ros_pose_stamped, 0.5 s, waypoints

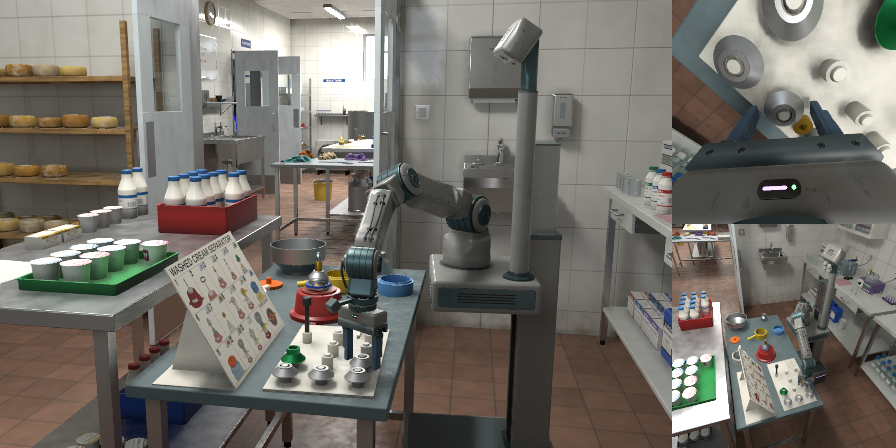R 336 616 37, 0 0 -100, 79 -62 0, 74. Base. Camera 229 2030 609, 11 -98 -18, -99 -12 0
pose: {position: {x: 0.3358, y: 0.6160, z: 0.0374}, orientation: {x: 0.900, y: 0.437, z: 0.000, w: 0.000}}
gripper: {position: 0.0740}
base: {forward: 0.0000, left: 0.0000, turn_left: 0.000}

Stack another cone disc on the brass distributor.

pose: {position: {x: 0.3365, y: 0.6159, z: 0.0376}, orientation: {x: 0.900, y: 0.436, z: 0.000, w: 0.000}}
gripper: {position: 0.0525}
